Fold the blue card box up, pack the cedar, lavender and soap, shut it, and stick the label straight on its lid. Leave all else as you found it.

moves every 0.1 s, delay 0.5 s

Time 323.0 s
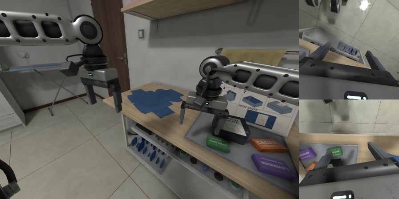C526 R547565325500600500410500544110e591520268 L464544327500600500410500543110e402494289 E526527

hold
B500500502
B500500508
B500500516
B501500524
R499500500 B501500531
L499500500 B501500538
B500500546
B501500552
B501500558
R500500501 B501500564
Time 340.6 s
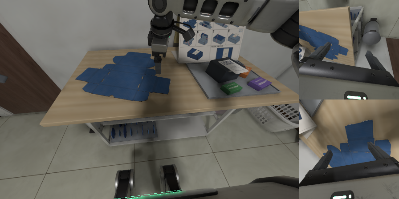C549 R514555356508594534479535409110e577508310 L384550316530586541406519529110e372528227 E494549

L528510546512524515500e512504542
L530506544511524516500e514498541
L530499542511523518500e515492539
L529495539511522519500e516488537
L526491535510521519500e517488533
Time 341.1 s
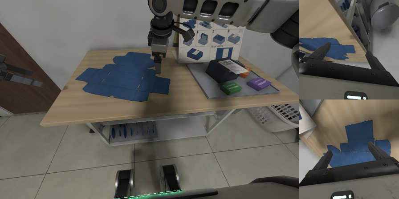C549 R514555356508594534479535409110e577509310 L391564339537582545425497566110e375539247 E494549

L523489531509519519500e517485530
L520487528509517519500e515481524
L517486524508515518500e514481520
L514486520507513516500e513486518
L510487516506511513500e512486514
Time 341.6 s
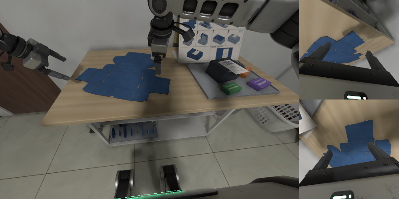C549 R514555356508594534479535409110e576509310 L407565362530583546467464587110e384536268 E494549

L507489512504508511500e509487510
L505491509503506508500
L504494505502504504500
L501499502501501502500
hold
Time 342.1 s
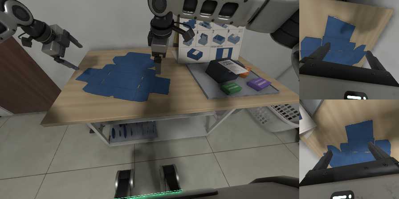C549 R514555356508594534479535409110e576509310 L416559374518584550504448585110e390528278 E494549

hold
L500500500
R500501501500500500460 L500501501500500499460
R500514512499500500460 L506514511500500499460
R499531526499501500460 L513530523500500500460
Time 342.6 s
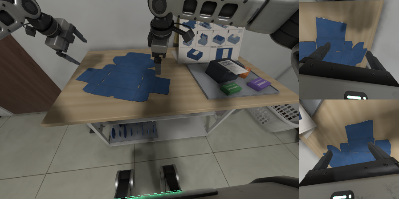C549 R514556356508594534479535409110e577509310 L418555378512584553519446582110e393525281 E494549

R498539534500501500460 L517539529499500500460
R498535531500500500460 L515536527500500500460
R499522520500499500462 L509522517501499500460
R500509509 L504509507
R499500501501500500500
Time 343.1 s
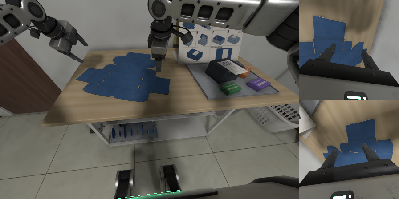C549 R514560359508594533479534408068e576510311 L420559381513584553519445582070e395526282 E494549

hold
R500500500
hold
hold
R502521513500499500500 L500520512
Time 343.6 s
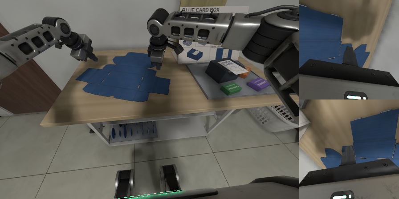C549 R514572370508594532478533408000e570519313 L426572391513584553518445582000e405532291 E494549

R504540525e489519503 L501539521500499500500
R504540520 L502541517
R500523506 L501524505
R497510495 L501510495e494502498
R495505490500499500500 L501505488
R496505484499497500500 L502503477499497500500
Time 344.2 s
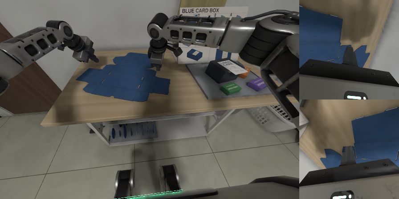C549 R514580375508594532479533408000e568523314 L426579395512584553518446582000e411535294 E494549

R500505479499494500500 L502504465499494500500
R505505476499492500500 L504504454499492500500
R508505474498491500500 L504505447498491500500
R509505472497489500500 L506506440498490500500
R510505470497489499500 L506506436498489500500
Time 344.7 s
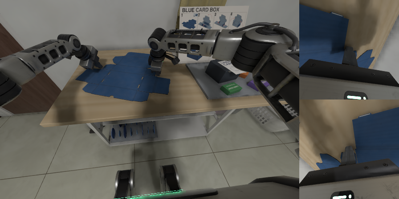C549 R514585374507594534480535408000e568525314 L426585392511583554516445582000e407537291 E494549

R510505469498489499500 L507506436498489500500e476497469
R508505470498489499500e522497492 L507507439497489500500e481498473
R507505474497491499500e517497493 L507507447497491499500e487498479
R505505478497493499500 L506507457497493499500
R503504486498496500500 L503507474496495500500
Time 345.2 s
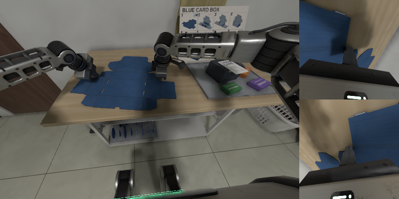C549 R517585362501594535497535407000e581524311 L429584364502583556502444583000e388536274 E494549

R502504492
hold
hold
R503504498 L503506489
R504504498 L505506480
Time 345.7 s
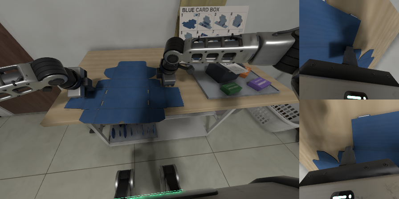C549 R519585351496594535510535407000e589523308 L432584341494582557490443582000e381534263 E494549

L506506475
L506507477
L504507485
hold
hold
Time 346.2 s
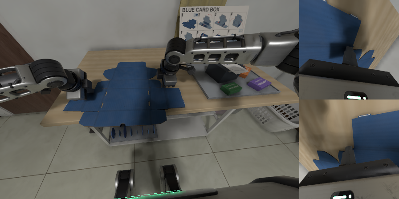C549 R520585351495594535511535407000e590523307 L433584337493583556490444582000e380534262 E494549

L501506497
R503504499
R503501499e499496500 L501502498e500497500
R503494499e499490500 L501495498e500490500
R502485500e499482500 L501486499e500483500
R500476500e499477500 L500477500e500477500
R500471500e500475500 L500472500e500475500
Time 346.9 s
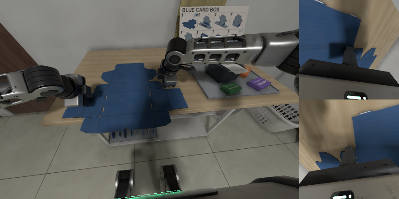C549 R520585351495594534511535407000e590523307 L434584331493583555490444582000e379535259 E494549

R500473500e500476500 L500473500e500476500
R500476500e500476500 L500476500e500476500
R500478500e499477500 L500477501e500477500
R500478500e499477500 L500477501e500477500
R500478500e499478500 L500478500e500478499
